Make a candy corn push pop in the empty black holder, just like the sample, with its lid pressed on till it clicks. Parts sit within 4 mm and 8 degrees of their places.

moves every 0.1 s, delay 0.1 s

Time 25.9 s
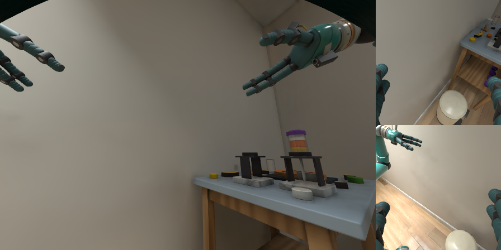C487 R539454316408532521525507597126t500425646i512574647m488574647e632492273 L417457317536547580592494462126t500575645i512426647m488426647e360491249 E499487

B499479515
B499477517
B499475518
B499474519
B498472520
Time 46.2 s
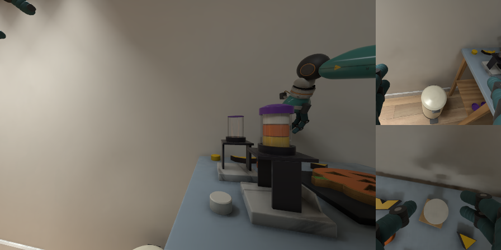C500 R598508382510581558599488501054t500464645i512535647m488535646e623479282 L417453313536548580592494462126t500575645i512426647m488426647e361489246 E499500

R500519499t500503500i500498500
R500511500t500506499i500495499m500495500
Rt500502500i500498500m500499500
Rt500499500i500500501
Ri500502500
Rt500504500i500496500m500496500
Ri500495499
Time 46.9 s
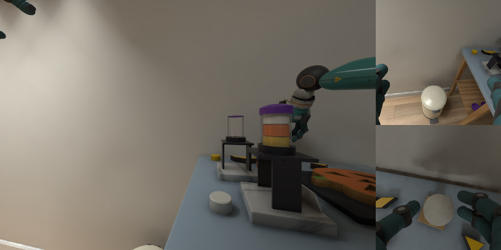C500 R598513382509581558599488501049t500466645i512533647m488533646e624481281 L417453313536548580592494462126t500575645i512426647m488426647e361489246 E499500

Ri500495500
Rt500505500i500495500m500495500
Ri500496500
Ri500496500m500496500
Ri500499500m500498500
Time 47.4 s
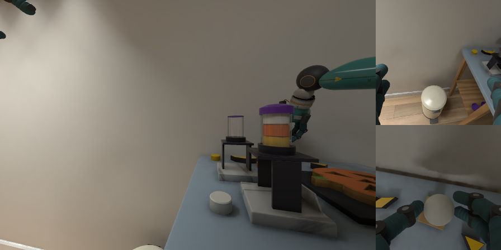C500 R598513382509581558599488501037t500473645i512526646m488528647e624481281 L417453313536548580592494462126t500575645i512426647m488426647e361489246 E499500

Rt500502499
R500498500t500504499i500499500m500497499
R500487500
R500473500
R498460499
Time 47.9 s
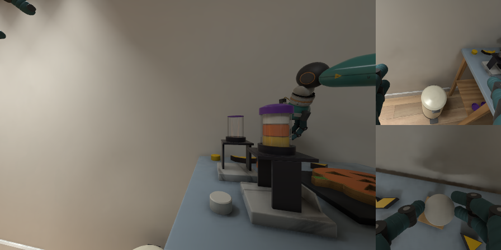C500 R598507382509581559599488501035t500474645i512524646m488528647e623479282 L417453313536548580592494462126t500575645i512426647m488426647e361489246 E499500

R494454498500499499500m500496500
R483455493500497499500
R472460488500495500500
R465464485500494500500
R462467484500493500500
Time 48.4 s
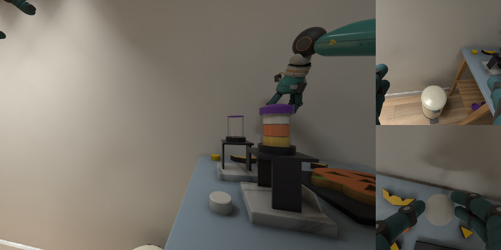C500 R587485377506580559599487507035t500474645i512524646m488528647e620471286 L417453313536548580592494462126t500575645i512426647m488426647e361489246 E499500

R460471483499492500500i500499500m500495499
R458474483499492501500
R457476482500492501500
R457477481500492500500
R456479481500492500500
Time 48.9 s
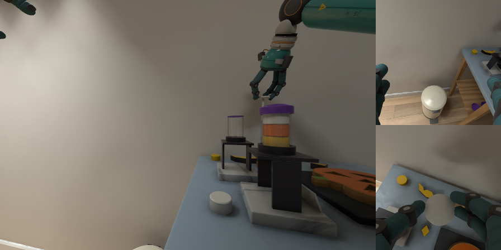C500 R564470367497580559597487522034t500474645i512523646m488528647e613465293 L417453313536548580592494462126t500575645i512426647m488426647e361489246 E499500

R455482481500493500500
R453487480500493500500e482487513
R455495480499494500500e484485509 Le500500500
R466514485499495501500
R479534491
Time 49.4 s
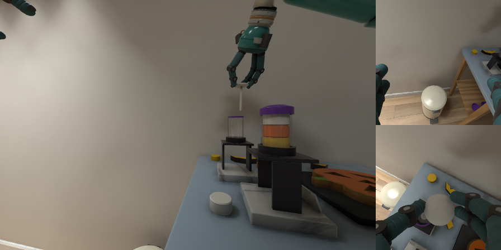C500 R541467357490581558594487533034t500474645i512523646m488528647e605460299 L417454313536548580592494462126t500575645i512426647m488426647e361489246 E499500

R491541496
R498540499500499500500
R500532500
R500524499
R501513500
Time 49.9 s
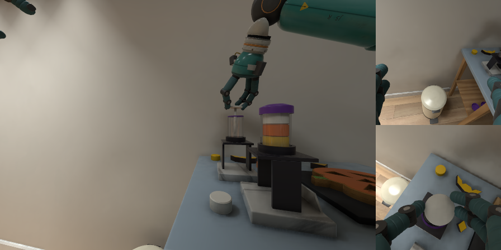C500 R539486356490581558593487534034t500474645i512523646m488528647e608470298 L417453313536548580592494462126t500575645i512426647m488426647e361489246 E499500

R501505500
R500500500
hold
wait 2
R499503498
R499505497
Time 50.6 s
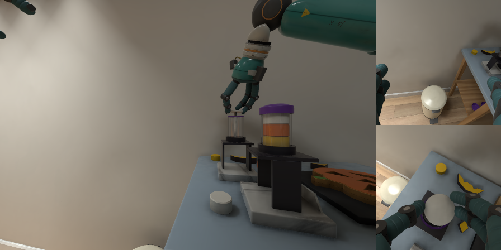C500 R539487356490581558593487534034t500474645i512523646m488528647e608470297 L417453313536548580592494462126t500575645i512426647m488426647e361489246 E499500

R499504498
hold
hold
hold
Rt500501500m500497499
Rt500501500m500499500
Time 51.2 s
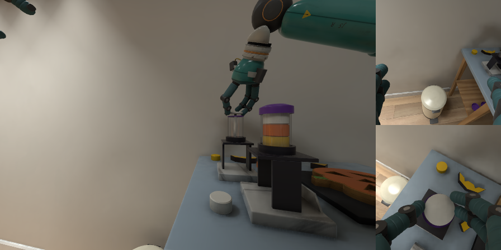C500 R538488356490581558593487534034t500474645i512523646m488528647e608471297 L417453313536548580592494462126t500575645i512426647m488426647e361489246 E499500

Rt500498500i500502500m500502500
Rt500497500i500503500m500503500
Rt500496500i500505500m500504500
Rt500496500i500506500
Rt500497500i500505500m500501500
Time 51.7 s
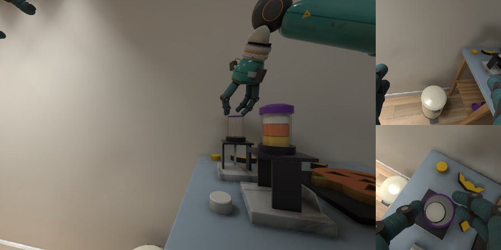C500 R538488356490581558593487534042t500470645i512528646m488532647e608471297 L417453313536548580592494462126t500575645i512426647m488426647e361489246 E499500

Rt500498500i500504500
hold
Rt500499500
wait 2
R500490505500498500500t500494500i500505500m500505499
R499482512500496500500
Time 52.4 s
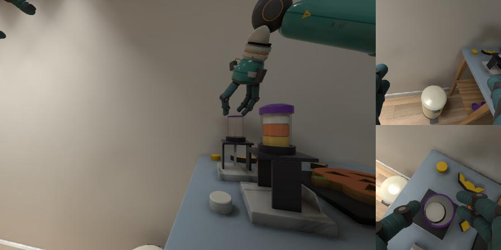C500 R538488356490581558593487534047t500468645i512531646m488532647e608470297 L417453313536548580592494462126t500575645i512426647m488426647e361489246 E499500

R496492526500493501500i500505500
R494510539501490501500m500502500
R494524544501488500500
R495530543501486500500
R495533540501485501500
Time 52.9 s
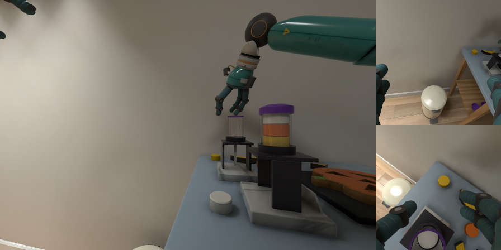C500 R536491373479581555586488550057t500462645i512537646m488537646e603475301 L417453313536548580592494462126t500575645i512426647m488426647e361489246 E499500

R495536538501485501500
R495538536501485500500
R495539534501486500500
R496539529501488501500
R497537523501491501500
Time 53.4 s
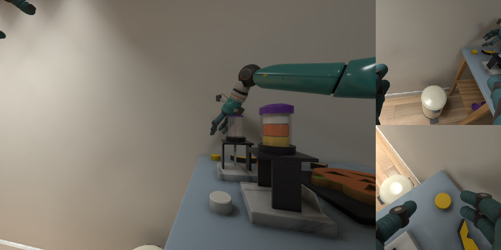C500 R533510393464580548569489571057t500462645i512537646m488537646e594485306 L417453313536548580592494462126t500575645i512426647m488426647e361489246 E499500

R498532515501494500500
R498526508
R499514503
R500504501
hold
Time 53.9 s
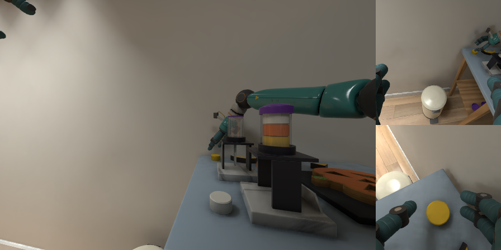C500 R532523399460580546564488576057t500462645i512537646m488537646e590490307 L417453313536548580592494462126t500575645i512426647m488426647e361489246 E499500

hold
R502512500t500501500i500499500m500499500
R503523500t500504500i500497500m500497500
R502526500t500501500i500499500m500499500
R501519501501499500500t500504500i500497500m500497500
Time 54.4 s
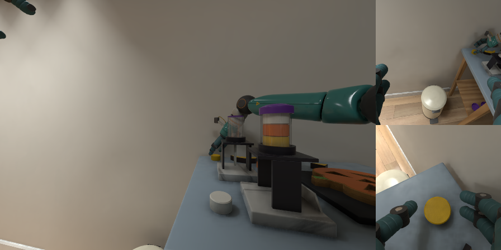C500 R533531399460580546564488576054t500464645i512535646m488535646e590493306 L417453313536548580592494462126t500575645i512426647m488426647e361489246 E499500

R500511500t500501500
R500503500500500500500t500503500
Rt500500501
R500500500t500499500
Rt500504500i500496500m500496500
Rt500506499i500495500m500495500
Rt500505500m500495500
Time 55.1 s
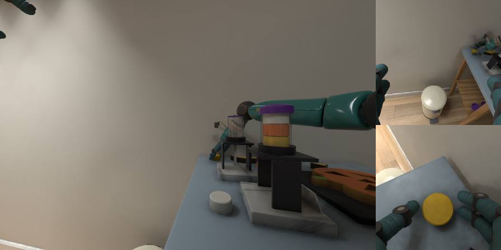C500 R533534399460579546564488576045t500469646i512531646m488531647e590495306 L417453313536548580592494462126t500575645i512426647m488426647e361489246 E499500

Rt500505500i500495500m500495500
Rt500504500i500495500m500495500
Ri500495500m500496500
Rt500504499i500498499
Rt500507498i500497499m500495499
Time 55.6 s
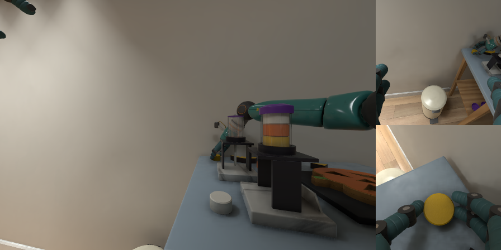C500 R533533399460579546564488576035t500474645i512525646m488526647e590495306 L417453313536548580592494462126t500575645i512426647m488426647e361489246 E499500

R500498500
R500487500500501500500i500497500m500494499
R500473500500502500500m500493498
R499459500500505500500t500505499
R500451499500508500500i500499500m500492498 L500500500
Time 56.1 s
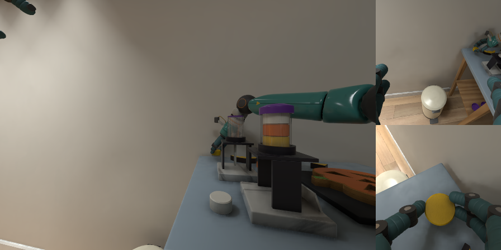C500 R533523399462579547566488574031t500476645i512522646m488526647e591490307 L417453313536548580592494462126t500575645i512426647m488426647e361489246 E499500

R501449491500511500500
R502451482500512500500
R503455473500513500500t500504499m500494499
R504459468500513500500
R504462463499513500500t500503500i500501500m500495499
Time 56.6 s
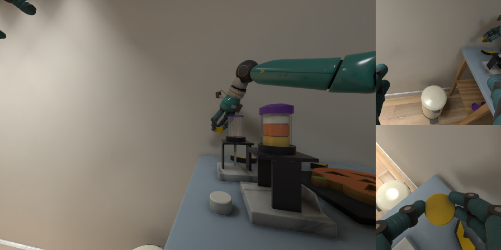C500 R534498388474579555581487557031t500476645i512521646m488527647e598477305 L417453313536548580592494462126t500575645i512426647m488426647e361489246 E499500

R505464461499513500500
R505468459499513500500
R505472457500512500500t500503499i500501500m500495499
R505480458500509500500t500502499i500501500m500496499
R505489463499507500500t500501499i500502500
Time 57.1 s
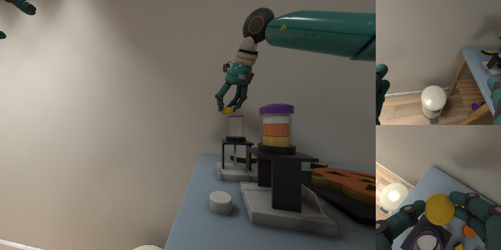C500 R537482366487579560592487538032t500475645i512522646m488527647e605468300 L417453313536548580592494462126t500575645i512426647m488426647e361489246 E499500

R504502473498504500500t500501500
R502511484t500503499i500500501m500495498
R501511494t500506499i500498500m500493499
Rt500507498i500497499
Ri500497499
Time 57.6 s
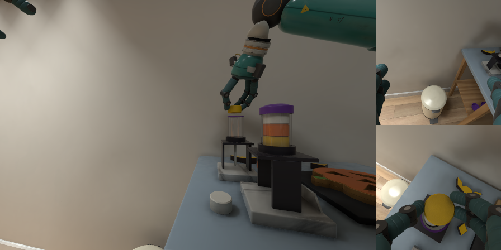C500 R538484358489580559593488534031t500475645i512522646m488526647e608468297 L417453313536548580592494462126t500575645i512426647m488426647e361489246 E499500

R499500500500500500500t500505499
Rt500503499i500500501m500494498
R500500499t500502500i500502501
R500503496t500501500m500495499
R500507493i500502500m500496499
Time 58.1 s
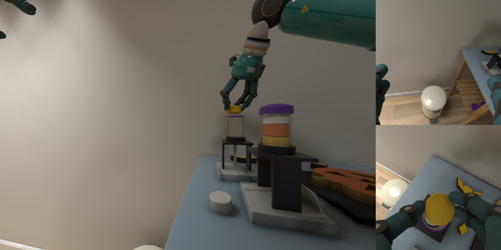C500 R538485357489580559593488534032t500475646i512522646m488526647e608469297 L417453313536548580592494462126t500575645i512426647m488426647e361489246 E499500

R500510494
R500510497m500497499
R499506499
Rm500496499
Rt500503499m500495499
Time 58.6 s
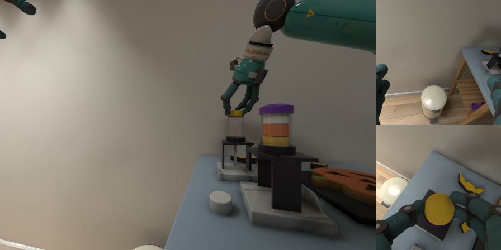C500 R538488355489580560593487534033t500475646i512523646m488527647e609470296 L417453313536548580592494462126t500575645i512426647m488426647e361489246 E499500

Ri500499500
hold
R500500500m500496499
R500501500t500501500i500501500m500499500
Rt500499500m500501500
Rt500497500i500503500m500502500
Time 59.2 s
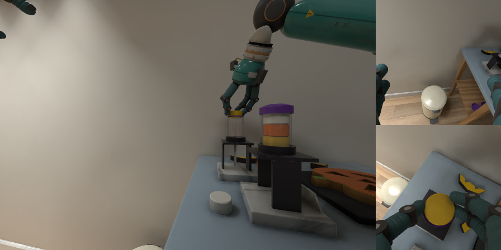C500 R538489355489580559593488534033t500475646i512523646m488527647e609470296 L417453313536548580592494462126t500575645i512426647m488426647e361489246 E499500

R501497500t500496500i500504500m500503500
R503486502t500494500i500506500m500505500
R509475505t500490500i500511500m500509500
R524476512m500507500
R538486518499501500500t500494500
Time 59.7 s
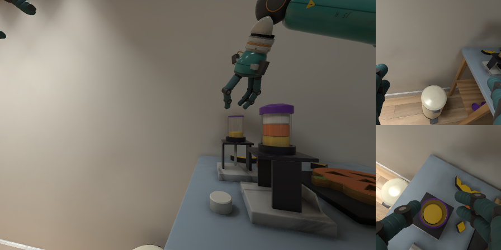C500 R543481358489580559593488534052t500465646i512533646m488535647e611467295 L417453313536548580592494462126t500575645i512426647m488426647e361489246 E499500

R544504521i500504501
R543522521499500500500
R536536518i500501500
R530544514499500499500
R523549510
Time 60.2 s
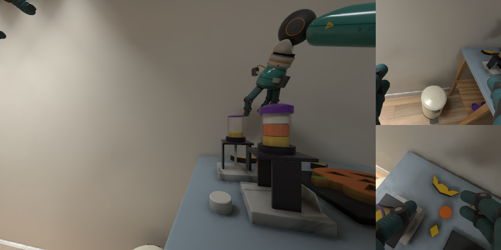C500 R564493368489581557593488534057t500462646i512536647m488536647e621472286 L417453313536548580592494462126t500575645i512426647m488426647e361489246 E499500

R517551508499500500500
R511552505
R507549503
R503541500
R501529500
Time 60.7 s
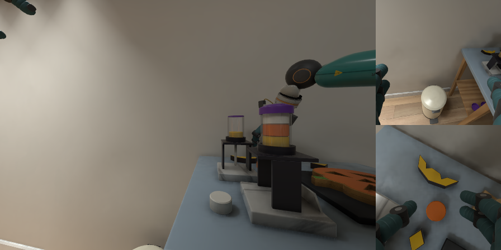C500 R570519370489582557593488534057t500462646i512536646m488536647e624481281 L417453313536548580592494462126t500575645i512426647m488426647e361489246 E499500

R500516500
hold
hold
R500500500
R500502500t500503500i500497500m500497500
R500512500t500504499
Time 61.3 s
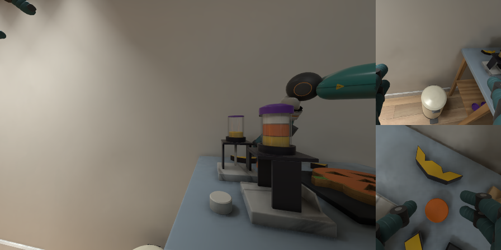C500 R570523370489582557593488534056t500463646i512536646m488536647e624483281 L417453313536548580592494462126t500575645i512426647m488426647e361489246 E499500

R501522500t500503500
R501524501499500500500t500503500i500498500m500497500
R500520501t500500501i500499500m500499499
R499512500
Rt500499500m500501500
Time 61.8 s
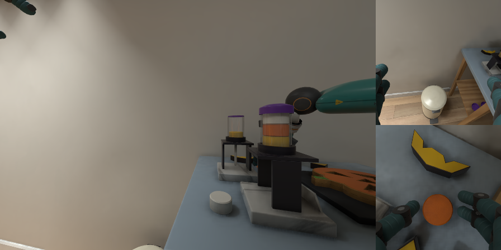C500 R570534371489582556593489534050t500466646i512533646m488533646e624488280 L417453313536548580592494462126t500575645i512426647m488426647e361489246 E499500

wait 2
Rt500505500i500495500m500495500
hold
Rt500505500i500495500m500495500
Rt500505500i500495500m500495500
Rt500505500i500495500m500495500
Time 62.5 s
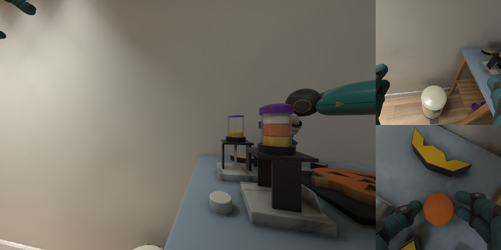C500 R570534371489582556593489534041t500470646i512529646m488529647e624488280 L417453313536548580592494462126t500575645i512426647m488426647e361489246 E499500

Rt500502500i500499500m500499500
Rt500506498i500496499m500496499
Rt500507498i500496499m500495499
R501493500
R501480500i500497500m500493499
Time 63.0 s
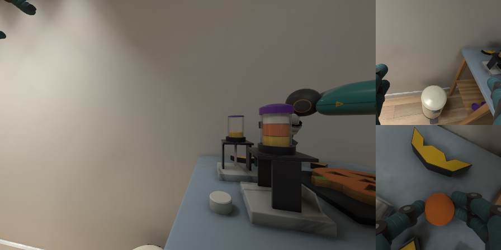C500 R570534371489582556593489534032t500475645i512523646m488527647e624487280 L417453313536548580592494462126t500575645i512426647m488426647e361489246 E499500

R500466500
R499455501i500498500m500492498
R498450500500500499500m500493498
R495448499t500504500m500494499
R490448496t500503500i500501500m500495499
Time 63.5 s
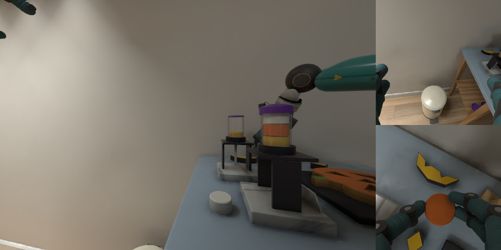C500 R569512370490582556593488534030t500476645i512521646m488526647e623478283 L417453313536548580592494462126t500575645i512426647m488426647e361489246 E499500

R484451494
R477454491t500502499i500502500m500496499
R472458489t500501499
R466463487i500502500m500497499
R462468485m500496499
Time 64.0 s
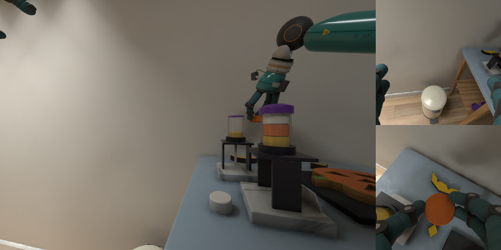C500 R558487366490582556593488534032t500475645i512522646m488526647e615470291 L417453313536548580592494462126t500575645i512426647m488426647e361489246 E499500

R461478484t500505499i500499500m500494499
R462491484t500506499i500497500m500493499
R470503487t500507499
R482513492t500506499m500493498e495501504
R493515497t500504499m500494498e501505500
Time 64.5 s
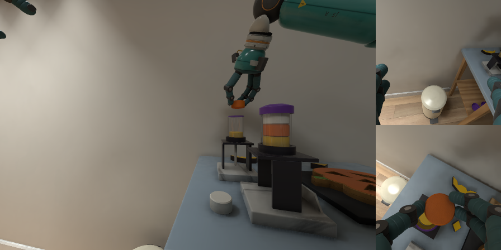C500 R540481358490582556593488534030t500476645i512521646m488527647e607468298 L417453313536548580592494462126t500575645i512426647m488426647e361489246 E499500

R498508499t500502499i500501500m500495498e502503499
Ri500502500m500495499e500501500
Rt500501499m500496499
Rt500501500
R500502498t500503500m500495499
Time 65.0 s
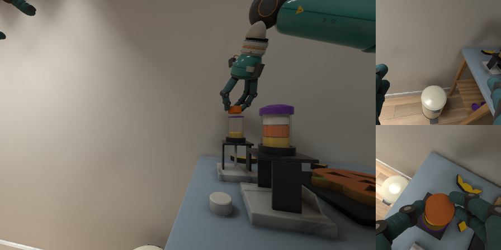C500 R538485358490582556593488534032t500475645i512522646m488526647e607469298 L417454313536548580592494462126t500575645i512426647m488426647e361489246 E499500

R500505495t500505499i500498500m500493499
R500508493t500506499
R500510495t500505499i500499500m500494499
R501508498t500503499m500495499
R500504499t500502499i500502500m500496499
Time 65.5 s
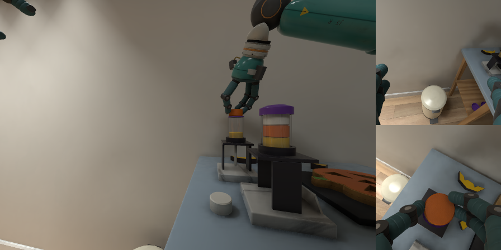C500 R538488355490582556593488534031t500475646i512521646m488526647e608471297 L417454313536548580592494462126t500575645i512426647m488426647e361489246 E499500

hold
R500500500t500501499m500497499
hold
Rt500501500m500498500 L505504501500502500500t500492500i500509500m500509500
R500501500t500501500i500499500m500500501 L513510502500504500500t500488500i500512500m500512500
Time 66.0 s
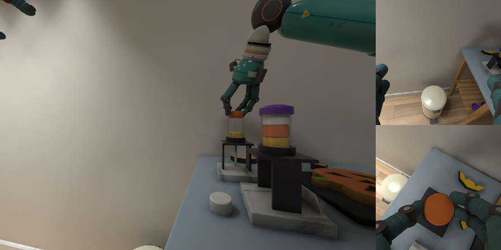C500 R538489355490582556593488534033t500474645i512523646m488526647e608471297 L418454313537548580592494461126t500573646i512428647m488428647e361490246 E499500

Rt500499500i500501500m500502500 L520516503499507500500t500489500i500511500m500511500
R500500500t500497500i500503500m500503500 L525521505499509500500t500491500i500511500m500511500
R504494499501501500500t500496500i500505500m500504499 L530525505499510500500t500493500i500511500m500511500
R511484496501503500500t500491500i500511500m500509499 L535529505499511501500t500494500i500511500m500511500
R523483491500507500500t500484500i500518501m500516500 L538530506499513501500t500494500i500511500m500511500
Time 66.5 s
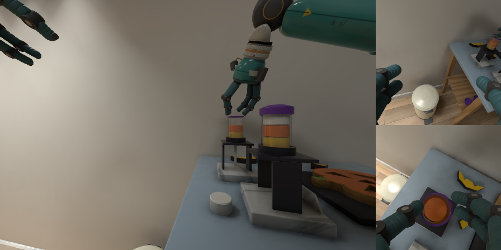C500 R541486354491582557594488532042t500470645i512527646m488531647e609469296 L433466315549549572584494447094t500558646i512447647m488447647e362494248 E499500

R538492485499511500500m500513500 L539531506499513501500t500494500i500511500m500511500
R548502482499514500500i500511500m500508500 L540532506499513502500t500493500i500511500m500511500
R552507481500516500500t500496500 L542531505500514502500t500492500i500510500m500510500
R551511481500518500500 L541530505500513502500t500491500i500505500m500505500
R549513481500519500500 L540530504500513503500t500491500i500504500m500504500
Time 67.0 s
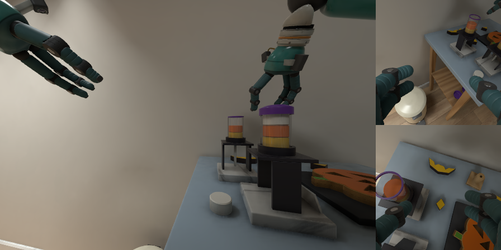C500 R565487345506582557599488506070t500456646i512543646m488543647e624466280 L455483318563552558569496428070t500548646i512461647m488461647e364495254 E499500

R547513482499519500500 L538529504500512504500t500491500
R546514483499520500500 L538529504500512504500t500500499i500503499m500503499
R545515483499520500500 L540529503499512504500t500491498i500510498m500510498e520514537
R544515483500519500500 L542529502499512505500t500498500i500502500m500502500
R543515484500519500500 L543529502500512507500t500489499i500506500m500506500
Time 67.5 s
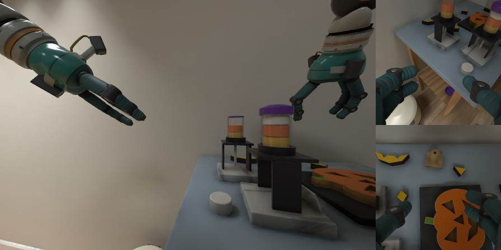C500 R591494335526582551595488470070t500456646i512544646m488543647e633459260 L477499319570558542551501414053t500538645i512468646m488468646e373498271 E499500

R543516484500519500500 L543529501500512508500t500500501i500495501m500495501
R544517484499520501500 L544528500500512509500t500501500
R544518484499520501500 L545527498500511511500
R545520484500519500500 L542524497500510512500
R546522483500519500500e498486478 L539520496499509512500
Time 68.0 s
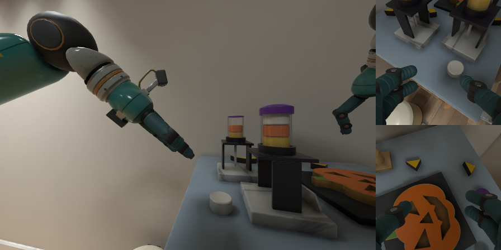C500 R615504326542583538578489438070t500456646i512544646m488543647e634449244 L501514318566570527530509405057t500537645i512464647m488464647e395504293 E499500

R546522482500518500500 L533516495499507511500
R546524483500517500500 L527512495499505511500
R545526483499516500500 L521508495499503510500
R540527484499514500500 L518505496498502508500
R532526488500510500500 L512503497498502505500
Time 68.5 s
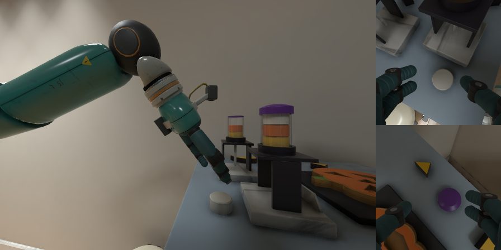C500 R639517317551583523555489417071t500456646i512544646m488543647e632444237 L515520316553582520520511403057t500538645i512463647m488463647e414501304 E499500

R522525492500506500500 L505502499
R512518495 L500501500500500501500
R504509498
hold
R500500500
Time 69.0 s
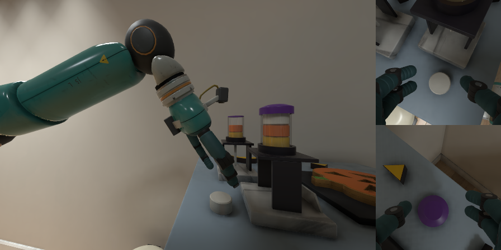C500 R645525314552583520551489415071t500456646i512544646m488543647e632444238 L516521315551584519519511402057t500538645i512463647m488463647e416500305 E499500

hold
L501504500t500498500i500502500m500502500
L502513501t500491499i500507499m500507499
L502521501t500497500i500503500m500503500
L502524501500500499500t500490498i500508499m500508499
L501522501t500502500i500499500m500499500
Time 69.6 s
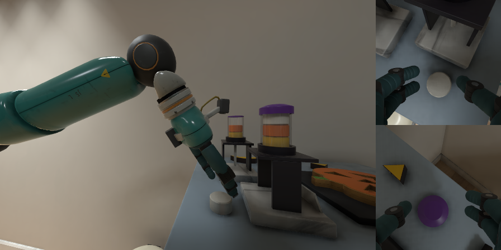C500 R645525314552583520551489415071t500456646i512544646m488543647e632444238 L517529316551584519519511402047t500532645i512468646m488468646e416505303 E499500

L500517501
L500511500t500505501
hold
hold
hold
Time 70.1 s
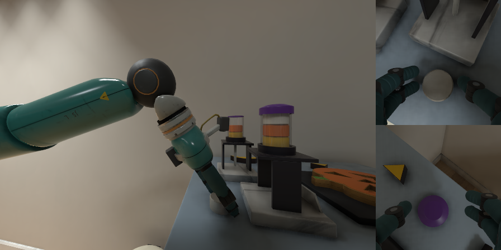C500 R645525314552583520551489415071t500456646i512544646m488543647e632444238 L517534316552583519519511402051t500534645i512467646m488467646e415508302 E499500

L500500500
Lt500496500i500504500m500504500
hold
Lt500495500i500504500m500504500
Lt500495500i500504500m500504500
Lt500495500i500504500m500504500
Lt500496500i500504500m500504500
